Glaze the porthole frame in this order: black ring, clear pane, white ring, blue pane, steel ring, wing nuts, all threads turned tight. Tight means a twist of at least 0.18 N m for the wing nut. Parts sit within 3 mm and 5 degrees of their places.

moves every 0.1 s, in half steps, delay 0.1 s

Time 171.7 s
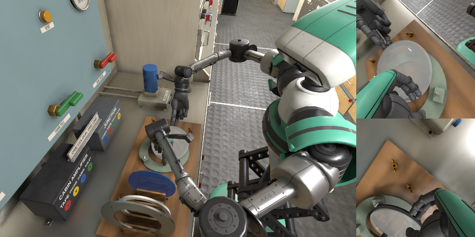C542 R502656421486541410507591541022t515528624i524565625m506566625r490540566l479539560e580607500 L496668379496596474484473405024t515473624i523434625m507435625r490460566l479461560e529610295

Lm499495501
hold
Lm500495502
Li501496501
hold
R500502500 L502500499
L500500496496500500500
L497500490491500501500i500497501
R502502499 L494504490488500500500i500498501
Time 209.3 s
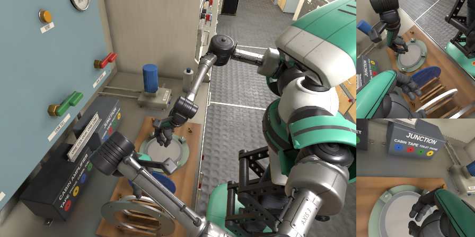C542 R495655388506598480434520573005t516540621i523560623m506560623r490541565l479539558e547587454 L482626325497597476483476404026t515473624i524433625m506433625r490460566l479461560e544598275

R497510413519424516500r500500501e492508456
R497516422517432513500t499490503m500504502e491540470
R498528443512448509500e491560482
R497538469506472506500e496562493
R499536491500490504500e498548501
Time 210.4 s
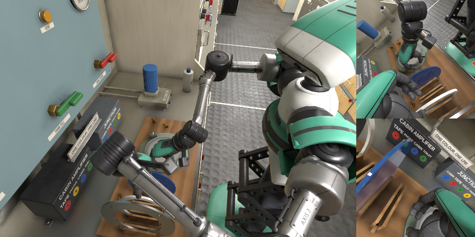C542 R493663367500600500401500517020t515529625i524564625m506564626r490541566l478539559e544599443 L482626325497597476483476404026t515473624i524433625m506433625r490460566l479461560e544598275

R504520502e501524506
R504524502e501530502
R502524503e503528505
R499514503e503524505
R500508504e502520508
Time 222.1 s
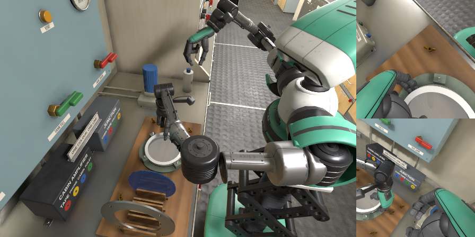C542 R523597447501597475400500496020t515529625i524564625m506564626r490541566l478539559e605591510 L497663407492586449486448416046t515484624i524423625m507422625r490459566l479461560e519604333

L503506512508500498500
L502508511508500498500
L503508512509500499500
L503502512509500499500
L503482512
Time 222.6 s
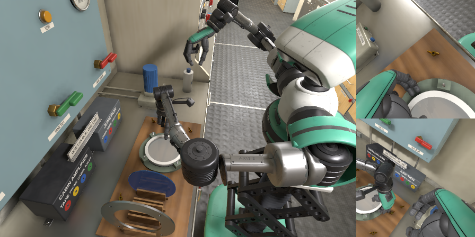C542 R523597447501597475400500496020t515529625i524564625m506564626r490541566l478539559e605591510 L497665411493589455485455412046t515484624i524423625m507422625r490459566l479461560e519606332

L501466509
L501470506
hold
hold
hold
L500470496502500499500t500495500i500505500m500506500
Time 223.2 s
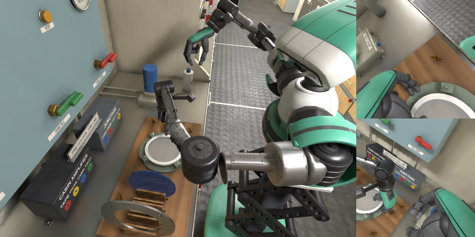C542 R523597447501597475400500496020t515529625i524564625m506564626r490541566l478539559e605591510 L497660412493590457485456411046t515484624i524423625m507422625r490459566l479461560e519605333

L498438489504500500500t500490500m500510500
L492414460513500499500t500496500i500505500m500505500e499468444
L488410426523500495500t500497500i500505500m500505500
L479414389534500494500i500502500m500501500
L478424366540500492500t501490498i499504499m499506498r500500499l500500499
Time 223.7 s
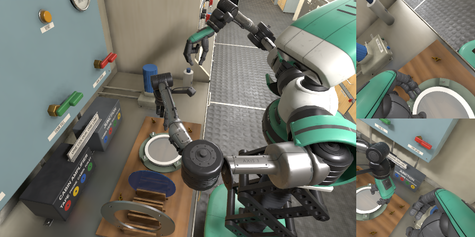C542 R523597447501597475400500496020t515529625i524564625m506564626r490541566l478539559e605591510 L496648408494592462485462409033t515477624i524428625m507430625r490459566l479461560e519600322

L477436357541498491500t500499500i500502500m500501500r500500501l500499500e553510349
L477444357537500492500t500495499i500504499m500503499r500501500e563508368
L477458362528500492500t501482495i499510498m500509497r500500498l500500498e564506393
L479472365519500496500t500498500i500501500m500501500r499500500l500501500e562502413
L482490370510500497500t500506502i500497501m500496502r500500501e556500431
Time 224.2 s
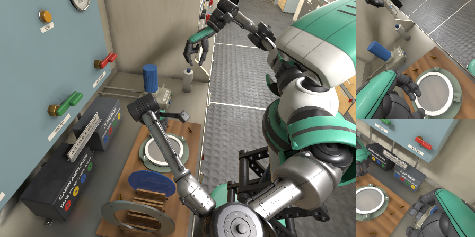C542 R523597447501597475400500496020t515529625i524564625m506564626r490541566l478539559e605591510 L491631376499600494484494402022t515471623i523434625m506435624r490460566l479460559e532602288

L482498378l500500501e548500448
L486502399m500497501e537500464
L488502423e527496475
L494502459500500500500t500501500
L498500485
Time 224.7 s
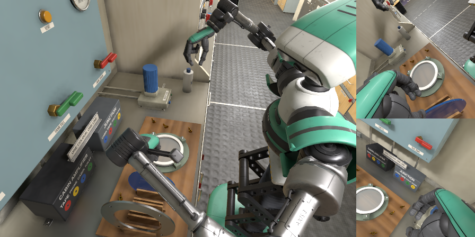C542 R523597447501597475400500496020t515529625i524564625m506564626r490541566l478539559e605591510 L487629345500600501484501401025t515473624i523433625m506433626r490460566l478461559e544602275

hold
L500500500
hold
L500510500
L498530501497500499500
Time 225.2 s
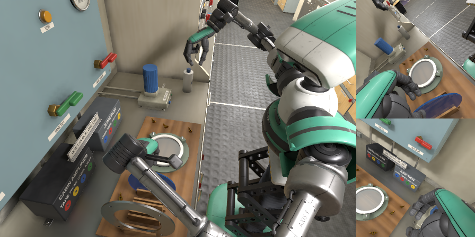C542 R523597447501597475400500496020t515529625i524564625m506564626r490541566l478539559e605591510 L486629343500600501484501401025t515473624i523433625m506433626r490460566l478461559e545602274

L498544501
L501544502
L500528500
L500514500
L500502500
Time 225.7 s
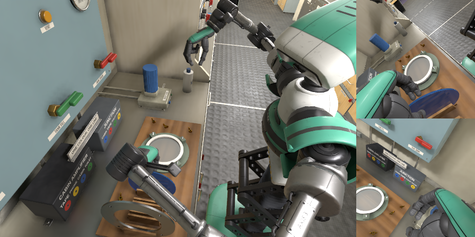C542 R523597447501597475400500496020t515529625i524564625m506564626r490541566l478539559e605591510 L486638344501600499484500401025t515473624i523433625m506433626r490460566l478461559e545604274

hold
hold
Lt500497500i500502500m500503500
Lt500495500i500504500m500506500
hold
Lt500496500i500504500m500506500
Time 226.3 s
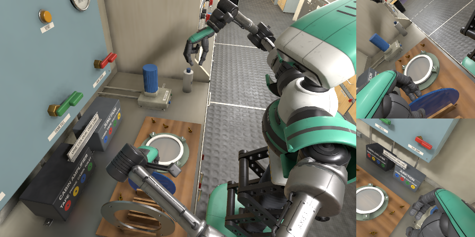C542 R523597447501597475400500496020t515529625i524564625m506564626r490541566l478539559e605591510 L486638344501600499484500401019t515470624i523436625m506437626r490460566l478461559e545604274

Lt500496500i500504500m500506500
Lt500496500i500504500m500506500
Lt500496500i500505500m500506499
Lt500496500i500505500m500506499
Lt500496500i500505500
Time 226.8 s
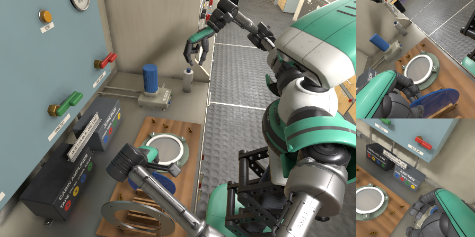C542 R523597447501597475400500496020t515529625i524564625m506564626r490541566l478539559e605591510 L486638344501600499484500401005t515464624i523442625m506446625r490460566l478461559e545604274

Lt499500500i500505500m499500500
Li500505500m500499500
Lt501483494i499506497m499508496r500500499l500500499
Lt504467484i497513493m499516491r500500497l501500497
Lt507458475i495518489m498520487
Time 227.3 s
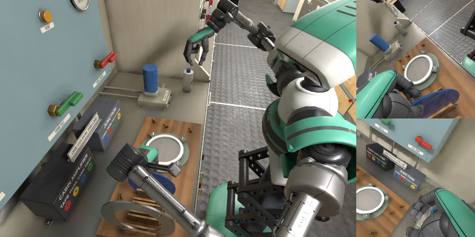C542 R523597447501597475400500496020t515529625i524564625m506564626r490541566l478539559e605591510 L486638344501600499484500401000t515463624i524448626m506447625r490460566l478461559e545604274

Lt506460476m499520487r500500497l501499497
Lr500500497
L500496500r500500497l500500498
L500478500r500500497l500500498
L500458500
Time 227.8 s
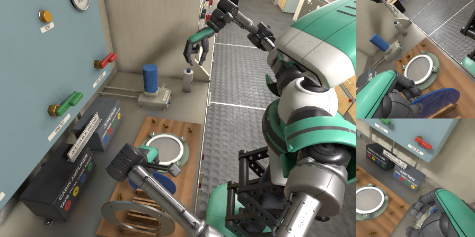C542 R523597447501597475400500496020t515529625i524564625m506564626r490541566l478539559e605591510 L486638344501600500484500401000t515460624i525448624m506448625r490460561l479460555e545604274

L500440500m498521487r500499497l500499498
L502434503497502499500
L505432527491502501500
L509438558480500502500t506461477i494519490r499499499l500499498e458472542
L515466594468500505500e442468563
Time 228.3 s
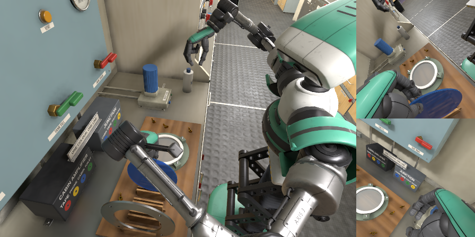C542 R523597447501597475400500496020t515529625i524564625m506564626r490541566l478539559e605591510 L487623347500600496483496402000t515460623i525448624m507448625r490459558l479459552e542601277

L520494621460500508500
L521514635456502508500r500499499
L521514635456502508500
L522516634456500508500
L522520629459500509500e459466649
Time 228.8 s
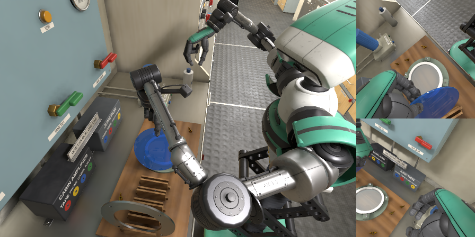C542 R523597447501597475400500496020t515529625i524564625m506564626r490541566l478539559e605591510 L491622376495592461484461409000t516460624i523447625m507448625r490458556l478458551e525594300

L521534611465500507500e476476631
L516550584473500505500
L510560548485500502500
L504556519495502503500
L501534502
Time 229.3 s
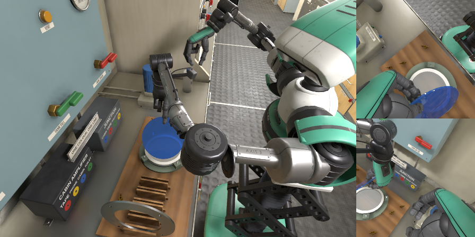C542 R523597447501597475400500496020t515529625i524564625m506564626r490541566l478539559e605591510 L494633397491579440486439422000t516460624i523447625m507448625r490458556l478458551e519591330

L501512497
hold
hold
hold
L504508502500508500500
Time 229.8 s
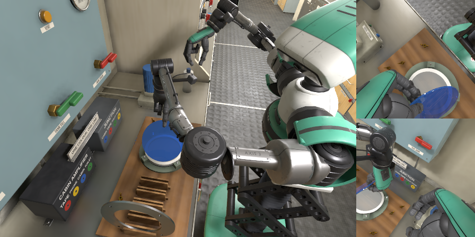C542 R523597447501597475400500496020t515529625i524564625m506564626r490541566l478539559e605591510 L495636397490580440486440422000t516460624i523447625m507448625r490458556l478458551e519593329

L507518503500516500500
L509522504499516498500
L505518501
L503508501500504500500
L500502500
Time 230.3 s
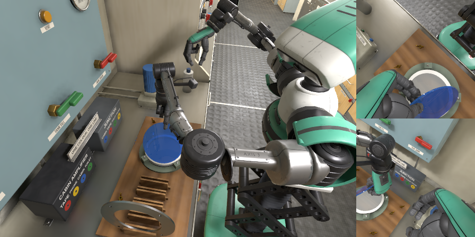C542 R523597447501597475400500496020t515529625i524564625m506564626r490541566l478539559e605591510 L496640398485580441479439423000t516460624i523447625m507448625r490458556l478458551e519595330

hold
hold
L501504506500496500500t504470485i497515493m498516490r500499500
L502508515500492500500t501489496i499505498m499506497
L502514520498490501500t500501500i500499500m500499500r500501500
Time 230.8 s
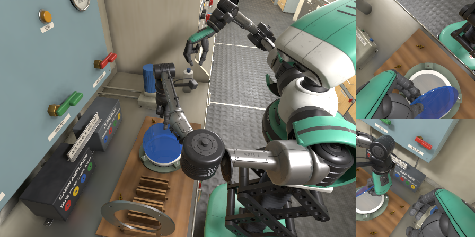C542 R523597447501597475400500496020t515529625i524564625m506564626r490541566l478539559e605591510 L496641398486580441479440423000t516460624i522447625m506448625r490457556l478458551e519595330

L504518521498490501500t500501500r500501500
L505522523498490501500t500501500i500499500m500498500
L504526521500490500500t500502500i500499500m500498500
L504530519t500505500i500495500m500493500r500500501l500501501
L504532514500498500500t499511500i500489499m500486499r500502503
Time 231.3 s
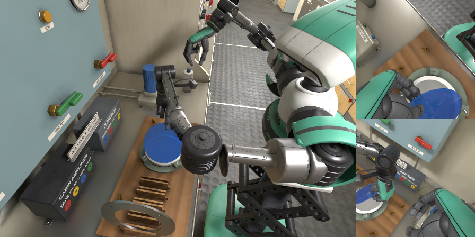C542 R523597447501597475400500496020t515529625i524564625m506564626r490541566l478539559e605591510 L497646404491579440486439422004t516464624i523444625m506445625r490458556l478459551e519597335

L503532512t499515500i501484500m500483500r500501506l501502505e502508511
L502530508t500516500i501480499m500484500l501501504
L502526503t500511500i500483499r500500503
L502524503i500494500r500500502l500499503
L500522504503500501500i500501501m500499500r500500502l500500503
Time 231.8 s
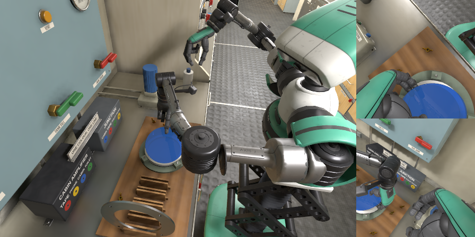C542 R523597447501597475400500496020t515529625i524564625m506564626r490541566l478539559e605591510 L497653406491579439486439422045t515482624i524420624m507424625r490459562l479460555e519600337

L501520506506500499500i500504501r500500502
L501520506509500499500r500500502l500500502
L502518503509500499500i500502500r500500502l500500501
L501518502509500499500i500502500
L500514500508500498500l501501501
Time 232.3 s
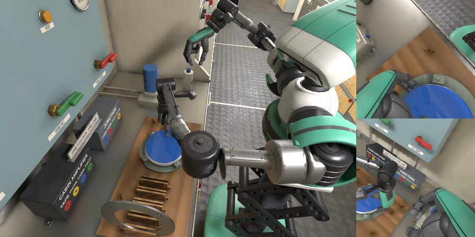C542 R523597447501597475400500496020t515529625i524564625m506564626r490541566l478539559e605591510 L497659407491582444486443419047t515484624i524422625m507423625r490460566l478460559e519604336

L499510503509500499500
L500506504509500499500
L502506508509500499500
L502506508508500498500
L502508508508500498500
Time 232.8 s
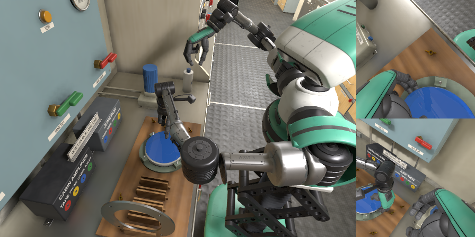C542 R523597447501597475400500496020t515529625i524564625m506564626r490541566l478539559e605591510 L498662409492586450486449415046t515484624i524423625m507423625r490460566l479461560e519606334

L501510506509500499500
L502508508509500499500
L502500511509500499500
L502480511506500499500
L501464509i500499500
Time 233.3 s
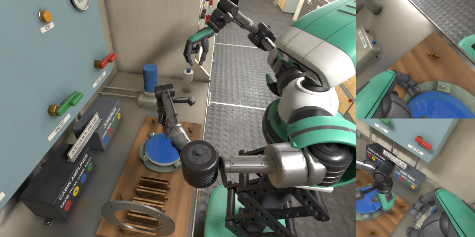C542 R523597447501597475400500496020t515529625i524564625m506564626r490541566l478539559e605591510 L498663412493590457485456411046t515484624i524423625m507423625r490460566l479461560e520608332

L501470506
hold
hold
hold
L498504501504500500500t500495500i500506500m500505500
L499512503506502499500t500490500i500510500m500510500
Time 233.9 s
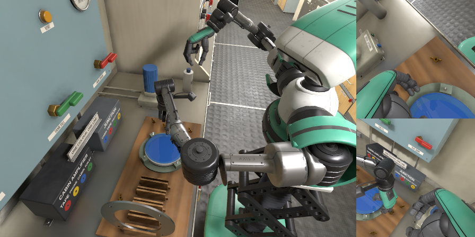C542 R523597447501597475400500496020t515529625i524564625m506564626r490541566l478539559e605591510 L498659413494590457485457411046t515484624i524423625m507423625r490460566l479461560e520607333

L499524503506502499500t501490499i500505499m500505499r500500499l500500499e500508493
L499532498t500501500i500501500m500501500r499500500l500499500
L498522497t500499500i500502500m500502500
L499510494t500490498i499506499m500506499r500500499l500500499
L499500494t502472491i499514496m499513495r500500497l500500497
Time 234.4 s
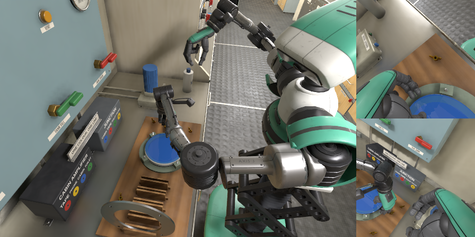C542 R523597447501597475400500496020t515529625i524564625m506564626r490541566l478539559e605591510 L498664413494592460484460410033t515477624i524430625m507430625r490460566l479461560e520609331

L500498493t500500501i500500501m500500501r501500500l500501500
L500498493t500502502i500500501m500500501r500500501l500500501
L500500493t499514505i501494502m500494503r500500502
L500500496
hold
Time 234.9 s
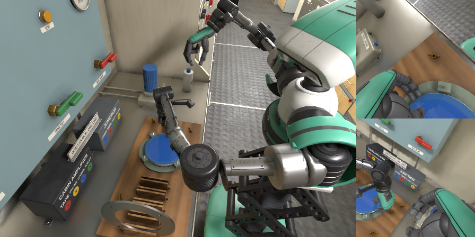C542 R523597447501597475400500496020t515529625i524564625m506564626r490541566l478539559e605591510 L498664411494592460484460410021t515470624i523434625m506434625r490460566l478461559e520609330

L499494503t500502500
L501488506
L501476506
L502466503
L501472502
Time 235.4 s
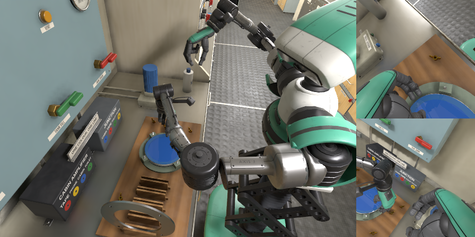C542 R523597447501597475400500496020t515529625i524564625m506564626r490541566l478539559e605591510 L498662412494592460484460410026t515473625i524433625m506432625r490460566l478461559e520608330

hold
hold
hold
L499470498
L499440491503500501500
L495410468509500499500
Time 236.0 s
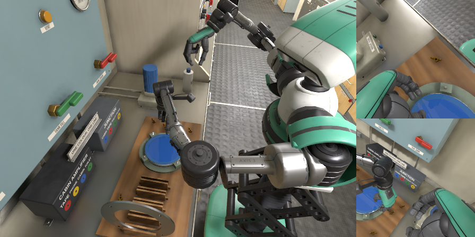C542 R523597447501597475400500496020t515529625i524564625m506564626r490541566l478539559e605591510 L498657412494592460484460410026t515474624i524433625m506432625r490460566l478461559e519606331

L490400441517500497500e503468428
L483396410525500494500e513474394
L479402389531498493500e524486378
L477408376535498493500e535498376
L477410376534500494500e545500384
